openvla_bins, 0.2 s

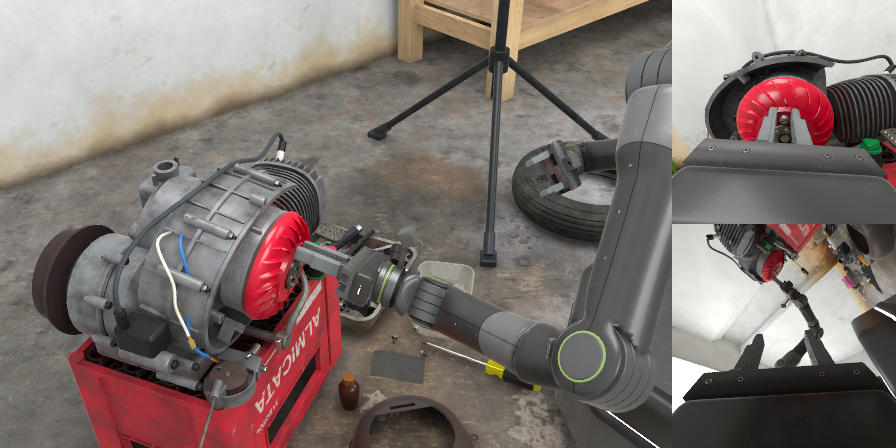R 424 -98 1497, -64 26 -72, 41 91 -4, 58. L -45 43 1107, -91 -35 22, 32 -25 91, 19. Camera 1117, -4 -82 -58

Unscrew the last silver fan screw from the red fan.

128 128 128 128 128 128 135 128 128 130 57 102 147 45
